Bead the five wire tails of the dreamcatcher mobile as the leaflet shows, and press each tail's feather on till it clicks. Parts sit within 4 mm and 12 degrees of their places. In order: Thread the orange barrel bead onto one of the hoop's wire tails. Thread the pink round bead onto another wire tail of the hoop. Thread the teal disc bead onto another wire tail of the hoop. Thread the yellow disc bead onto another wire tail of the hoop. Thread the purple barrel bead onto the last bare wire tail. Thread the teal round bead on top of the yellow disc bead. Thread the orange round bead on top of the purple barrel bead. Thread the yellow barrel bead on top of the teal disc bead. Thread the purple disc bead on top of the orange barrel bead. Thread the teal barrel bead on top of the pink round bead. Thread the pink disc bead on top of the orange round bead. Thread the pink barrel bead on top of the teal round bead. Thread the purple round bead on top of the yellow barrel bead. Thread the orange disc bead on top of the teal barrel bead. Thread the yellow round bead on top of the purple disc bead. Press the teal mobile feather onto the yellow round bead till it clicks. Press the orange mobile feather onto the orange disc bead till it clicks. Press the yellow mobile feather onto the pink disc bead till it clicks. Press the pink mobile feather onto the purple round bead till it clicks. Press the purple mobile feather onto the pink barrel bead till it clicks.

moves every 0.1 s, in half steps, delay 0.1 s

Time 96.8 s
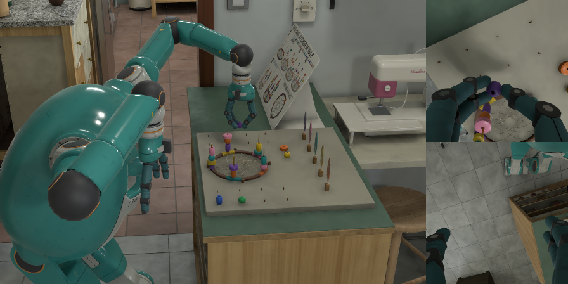C528 R465692556500600500518500598126t500425646i512574647m488574647e436654491 L523724705500600500593500464011t500513646i512484647m488486647e468660754

L544470428
L540474435
L532488449m500507498
L523498465
L510502483
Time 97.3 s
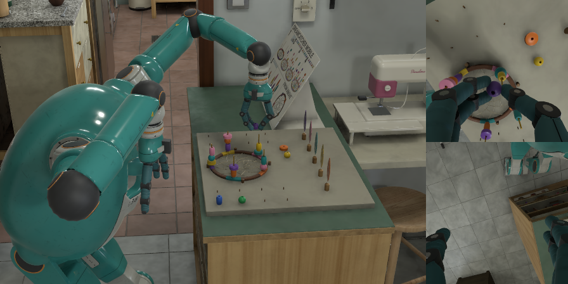C528 R465693556500600500518500598126t500425646i512574647m488574647e436654491 L535716687500600501593500464011t500513646i512484647m488486647e485651742

Lt500491496i500508497m500507497
L500500500
hold
hold
hold
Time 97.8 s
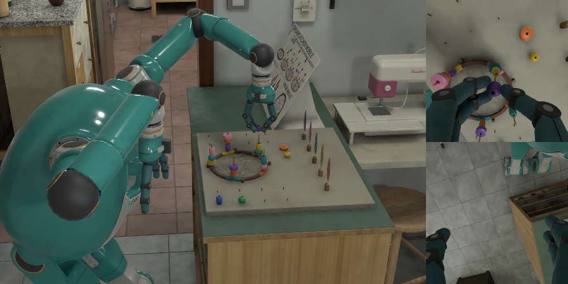C528 R465692556500600500518500598126t500425646i512574647m488574647e436654491 L536716685500600500593500464010t500513645i512484647m488486646e487651740

L499500502
hold
L499500502
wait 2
L502504501501500508500
L503508502502500514500
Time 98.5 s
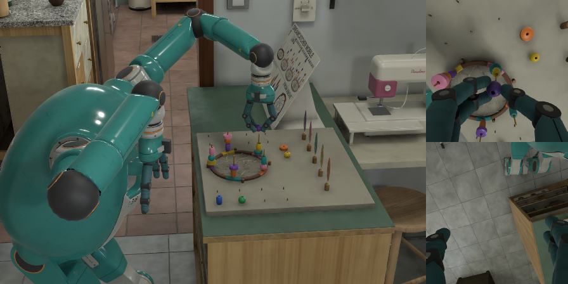C528 R465692556500600500518500598126t500425646i512574647m488574647e436654491 L536717685500600500593501464010t500513645i512484647m488486646e486651740

L503512502504500518500
L503512502503500517500
L503512500502500511500
L500514500
L500516500
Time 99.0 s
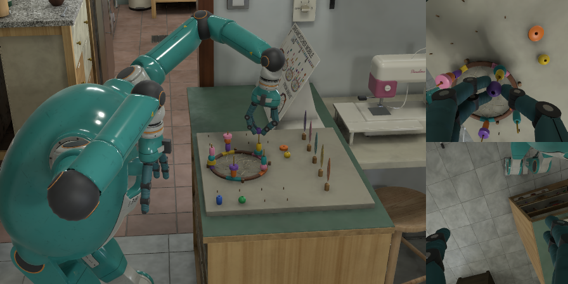C528 R465692556500600500518500598126t500425646i512574647m488574647e436654491 L536720685487599502592513464010t500513645i512484647m488486646e491651736

L500520500
L500526500e502500497
L500530500
L500524500
L500518500
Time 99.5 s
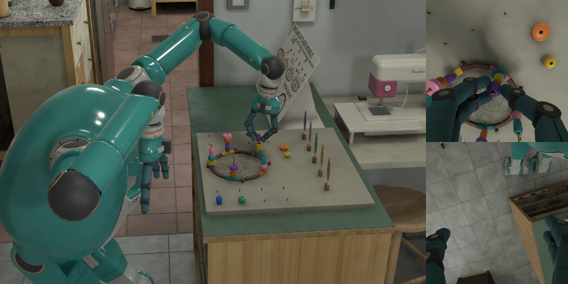C528 R465692556500600500518500598126t500425646i512574647m488574647e436654491 L536726686487599503592513464010t500513645i512484647m488486646e492651735

hold
hold
hold
Lt500496499i500504499m500504499
L500496500t500499500i500501500m500501500
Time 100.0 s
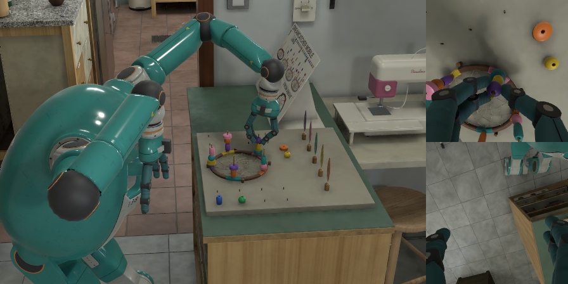C528 R465692556500600500518500598126t500425646i512574647m488574647e436654491 L536727686487599503592513464010t500513645i512484647m488486646e493652735

L500484500t500501500i500498500m500498500
L500470500t500502500i500497500m500497500
L500456503500500497500t500504499i500496499m500496499
L508450506499500494500t500510500i500492500m500492500
L528462520497500493500t500516500i500486500m500486500
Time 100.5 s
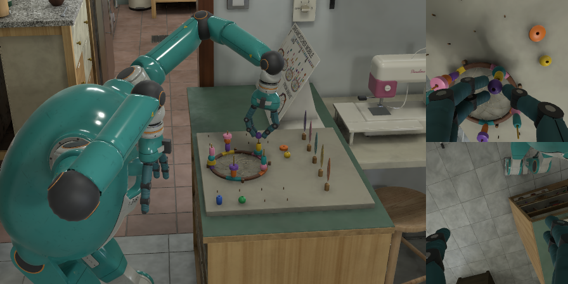C528 R465692556500600500518500598126t500425646i512574647m488574647e436654491 L537720686488599502593512464018t500517646i512480647m488483646e491651736

L550482534499502492500i500490500
L561514542499500492500
L561544542499500492500
L555558537499500492500e512514497
L547556531499500492500
